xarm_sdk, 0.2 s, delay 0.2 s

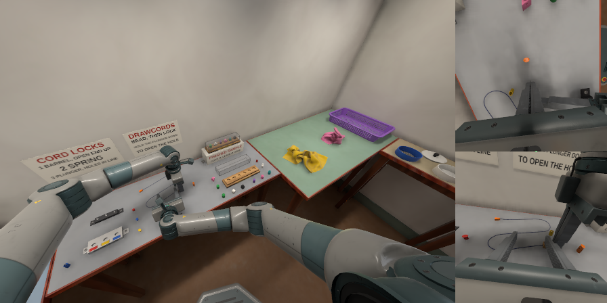R 636 203 29, 88 23 -42, 25 -97 1, 75. L 661 135 13, 0 0 -100, -97 -25 0, 2. Base. Camera 138 -16 731, 72 -15 -67, -21 -98 0
right.set_servo_cartesian([635.9, 203.3, 29.3, 178.7, -65.3, 15.8])
right.set_gripper_position(498)
left.set_servo_cartesian([660.6, 134.6, 12.8, -179.9, 0.1, -75.8])
left.set_gripper_position(10)
base.move(0.0, 0.0, 0.0)

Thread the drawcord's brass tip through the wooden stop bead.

right.set_servo_cartesian([636.1, 203.4, 28.2, 179.4, -65.1, 15.2])
left.set_servo_cartesian([666.0, 115.4, 12.5, -179.9, 0.1, -75.8])
left.set_gripper_position(0)
base.move(0.0, -0.1, 0.0)
